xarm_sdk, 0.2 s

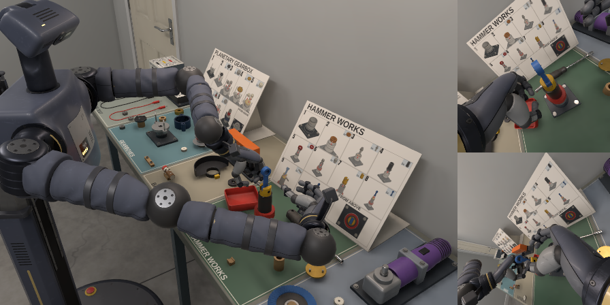R 672 -173 232, -51 86 -2, 82 48 -30, 37, tips 15 21 124, 24 73 125, 6 73 125, -10 40 66, -21 39 59. L 576 -32 140, 6 -11 -99, -89 -46 0, 6, tips 18 -32 107, 18 -62 108, 6 -44 74, -10 -41 66, -21 -39 60. Base. Camera 508 -972 836, 1 85 -53, 100 -2 -2
right.set_servo_cartesian([671.6, -172.7, 232.0, -93.6, -72.5, 34.1])
right.set_gripper_position(327)
right.move_thumb(14.7, 20.7, 124.4)
right.move_index(24.2, 72.7, 124.9)
right.move_middle(6.1, 72.5, 125.0)
right.move_ring(-10.0, 40.0, 66.1)
right.move_little(-21.3, 39.3, 59.1)
left.set_servo_cartesian([575.7, -32.3, 140.3, -179.8, -7.5, -62.8])
left.set_gripper_position(52)
left.move_thumb(18.1, -31.9, 106.7)
left.move_index(18.4, -61.9, 107.7)
left.move_middle(6.4, -43.7, 74.3)
left.move_ring(-9.8, -40.7, 65.8)
left.move_little(-20.9, -38.8, 59.8)
base.move(0.0, 0.0, 0.0)

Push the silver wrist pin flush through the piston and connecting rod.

right.set_servo_cartesian([671.5, -172.8, 232.0, -93.6, -72.5, 34.1])
right.set_gripper_position(328)
right.move_thumb(14.9, 20.2, 124.4)
right.move_index(24.1, 73.2, 124.9)
right.move_middle(6.0, 72.4, 125.0)
right.move_ring(-10.1, 40.1, 65.2)
right.move_little(-21.1, 39.3, 59.1)
left.set_servo_cartesian([577.6, -36.5, 140.1, -179.8, -7.5, -62.9])
left.set_gripper_position(56)
left.move_thumb(18.0, -32.0, 106.7)
left.move_index(18.5, -62.2, 107.4)
left.move_middle(6.4, -43.7, 74.4)
left.move_ring(-9.9, -41.0, 66.1)
left.move_little(-20.6, -38.7, 59.8)
base.move(0.1, 0.0, 0.0)
